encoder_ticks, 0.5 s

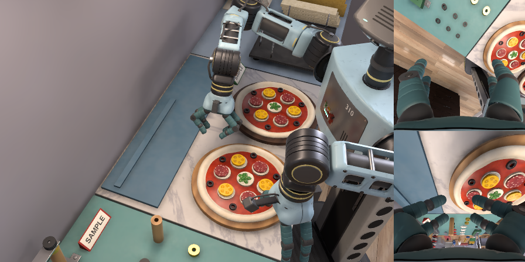R joints 103 49 -91 117 98 -74 -78, 444 -84 109, 18 30 -94, -84 54 1, 38, tips 19 -27 112, 19 27 111, -19 27 111, -19 -27 111. L joints -10 135 27 96 -44 95 -66, 417 317 266, 0 0 -100, 0 -100 0, 112, tips 19 66 131, 19 -66 131, -19 -66 131, -19 66 131. Torso joints 615. Base. Camera 676 659 964, -16 -66 -73, -98 22 2
3222,2602,1014,3384,3163,1209,1159,38,19,-27,112,19,27,111,-19,27,111,-19,-27,111,1933,3588,2361,3138,1545,3131,1292,112,19,66,131,19,-66,131,-19,-66,131,-19,66,131,615,0,0,2048

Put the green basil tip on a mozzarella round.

3208,2752,1009,3286,3203,1172,918,38,19,-28,111,19,27,111,-19,27,111,-19,-27,111,1932,3588,2361,3138,1545,3131,1292,112,19,66,131,19,-66,131,-19,-66,131,-19,66,131,615,0,0,2048
